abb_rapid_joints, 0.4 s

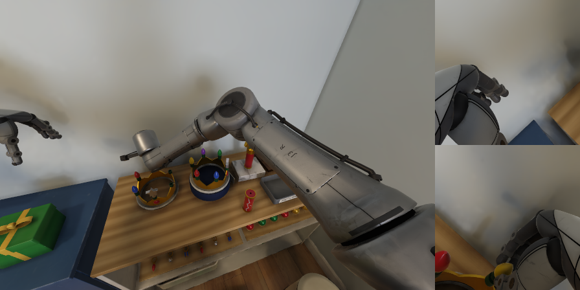R joints 104 5 -111 76 61 -45 96, 678 244 113, 5 1 -100, 94 34 5, 12, tips 16 36 134, 26 64 136, 7 63 135, -11 47 60. L joints 46 110 -37 123 89 -58 39, 546 487 341, 0 0 -100, -100 0 0, 104, tips 9 10 133, 25 -112 135, 6 -113 135, -11 -113 131. Torso joints 699. Base. Camera 141 -6 612, 79 -10 -61, -12 -99 0
T_ROB_R: MoveAbsJ [103.9,5.2,-110.8,75.9,60.6,-45.5,95.7], vmax, fine, tool0;
T_ROB_R: g_MoveTo 11.7;
T_ROB_R: Set_thumb [16.1,35.7,133.8];
T_ROB_R: Set_index [25.8,63.7,135.5];
T_ROB_R: Set_middle [7.0,63.5,135.2];
T_ROB_R: Set_ring [-10.7,47.1,60.3];
T_ROB_L: MoveAbsJ [46.4,109.7,-36.8,122.6,88.9,-57.6,38.9], vmax, fine, tool0;
T_ROB_L: g_MoveTo 103.7;
T_ROB_L: Set_thumb [8.8,9.9,133.1];
T_ROB_L: Set_index [24.9,-112.4,134.9];
T_ROB_L: Set_middle [6.5,-112.6,135.3];
T_ROB_L: Set_ring [-11.3,-113.2,131.3];
Set_torso [699.2];
Set_base [0.0,0.0,0.0];

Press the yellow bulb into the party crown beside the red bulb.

T_ROB_R: MoveAbsJ [102.7,4.5,-111.1,75.0,59.6,-45.2,96.0], vmax, fine, tool0;
T_ROB_R: g_MoveTo 0.0;
T_ROB_R: Set_thumb [18.2,61.9,122.8];
T_ROB_R: Set_index [22.9,49.3,130.3];
T_ROB_R: Set_middle [5.8,50.4,129.3];
T_ROB_R: Set_ring [-10.7,47.2,60.2];
T_ROB_L: MoveAbsJ [46.4,109.5,-36.8,122.4,88.9,-57.7,38.8], vmax, fine, tool0;
